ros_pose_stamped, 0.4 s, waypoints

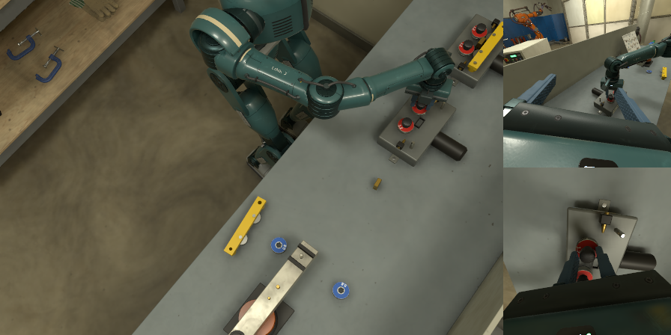R 519 66 89, 0 -1 -100, 94 35 -1, 32. L 428 323 375, 69 -71 -16, -71 -61 -34, 110. Base. Camera 699 -694 1438, -31 22 -93, 77 63 -11
right_pose: {position: {x: 0.5192, y: 0.0658, z: 0.0893}, orientation: {x: 0.569, y: 0.822, z: -0.005, w: 0.003}}
right_gripper: {position: 0.0323}
left_pose: {position: {x: 0.4280, y: 0.3227, z: 0.3754}, orientation: {x: 0.637, y: -0.415, z: 0.634, w: 0.143}}
left_gripper: {position: 0.1100}
base: {forward: 0.0000, left: 0.0000, turn_left: 0.000}

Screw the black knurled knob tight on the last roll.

right_pose: {position: {x: 0.5194, y: 0.0658, z: 0.0894}, orientation: {x: 0.146, y: 0.989, z: -0.004, w: 0.003}}
